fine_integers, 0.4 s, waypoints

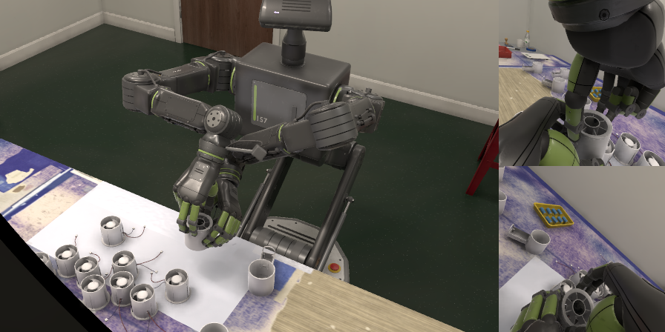R 537 31 158, 6 -4 -100, 100 0 6, 51, tips 15 14 125, 25 79 126, 6 80 125, -9 41 58, -21 41 52. L 534 31 117, 78 -26 -57, -42 -89 -16, 51, tips 23 -12 125, 21 -80 126, 4 -77 126, -13 -68 121, -28 -68 109. Camera 1228 526 941, -71 -38 -60, -49 87 2
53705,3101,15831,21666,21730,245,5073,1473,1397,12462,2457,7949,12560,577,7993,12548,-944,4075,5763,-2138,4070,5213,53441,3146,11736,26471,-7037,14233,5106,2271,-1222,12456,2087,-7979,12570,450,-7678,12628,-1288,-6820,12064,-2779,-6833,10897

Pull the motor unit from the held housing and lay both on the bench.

53706,3118,17301,21735,21712,406,3622,2019,6383,10542,2118,5159,11859,592,5273,11622,-948,4088,5752,-2119,4111,5169,53479,3302,10664,26609,-7008,13954,3599,2097,-6686,10308,2053,-4618,11649,475,-5596,12019,-1251,-6413,11962,-2785,-6813,10895
